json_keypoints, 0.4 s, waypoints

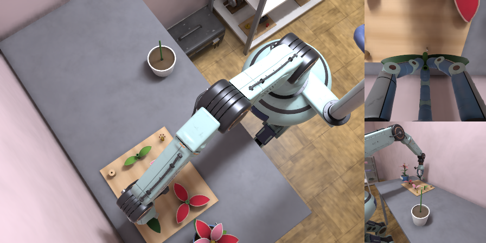R 609 67 912, 1 0 -100, 52 85 1, 8, tips 0 -11 146, 10 6 146, -11 6 145. Base. Camera 550 203 2160, -17 -23 -96, -79 61 0
{"arm": {"points": [608.5, 67.0, 1032.0, 602.3, 55.7, 912.0, 616.7, 79.3, 912.1], "thumb": [0.0, -11.5, 145.7], "index": [10.2, 5.8, 145.9], "middle": [-10.7, 6.1, 145.4]}, "base": [0.0, 0.0, 0.000]}

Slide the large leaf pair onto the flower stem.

{"arm": {"points": [517.5, -33.5, 1119.7, 512.9, -41.6, 999.7, 523.3, -24.5, 999.8], "thumb": [0.0, -7.0, 144.0], "index": [4.3, 1.9, 142.8], "middle": [-5.8, 3.2, 142.8]}}
